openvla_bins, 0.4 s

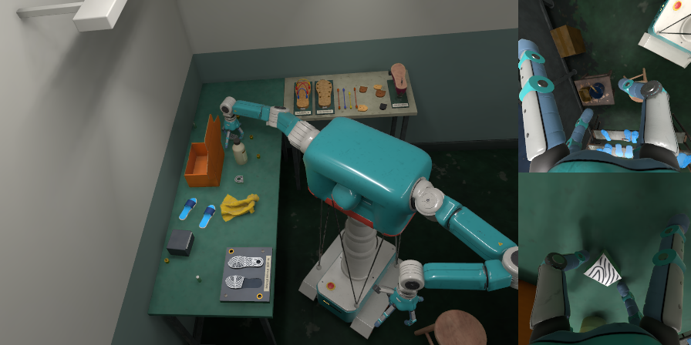R -138 -194 2237, 8 67 74, 93 21 -29, 60, tips 0 -36 123, 94 0 110, 0 36 123, -96 0 108. L 465 466 1371, 5 75 66, -47 -56 68, 56, tips 0 35 123, 96 0 109, 0 -35 123, -93 0 111. Base. Camera 1598, -14 -62 -77

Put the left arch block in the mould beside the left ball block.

128 129 129 128 129 129 72 128 138 128 127 128 129 128 118 128 128 128 128 128 128 128 128 128 128 112 128 128 128 128 128 128 128 128 128 128 128 128 128 128 128
